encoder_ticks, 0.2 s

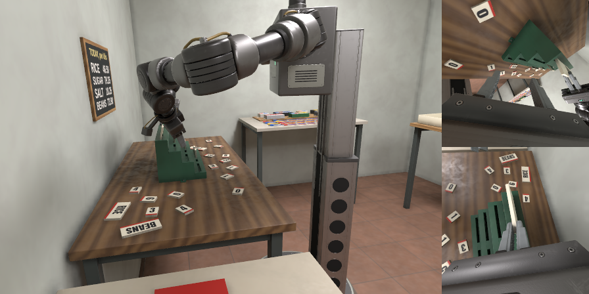R joints 85 23 -97 82 -45 15 -137, 601 -29 232, 3 63 -78, 94 25 24, 7. L joints 68 52 -76 105 -58 15 -1, 484 191 214, -4 -69 -73, 61 -59 53, 62. Torso joints 844. Base. Camera 240 1108 419, 10 -96 -25, -100 -9 -4
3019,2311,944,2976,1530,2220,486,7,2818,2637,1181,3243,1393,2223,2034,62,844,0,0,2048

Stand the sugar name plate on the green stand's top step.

3018,2302,942,2971,1526,2221,492,0,2818,2637,1181,3243,1393,2223,2033,62,844,0,0,2048
